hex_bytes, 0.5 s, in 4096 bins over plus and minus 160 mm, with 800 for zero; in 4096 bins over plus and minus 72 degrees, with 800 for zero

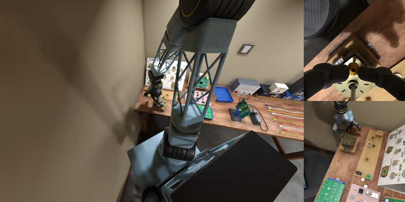R 26 698 538, 0 100 0, -55 0 84, 11, tips 0 -20 158, 30 94 177, 0 15 160, -30 94 177. Base. Camera 835, 0 80 60, 100 0 0

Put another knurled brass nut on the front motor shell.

7FB80A84E800800800FFF800800800800800800800800800800800800800800800
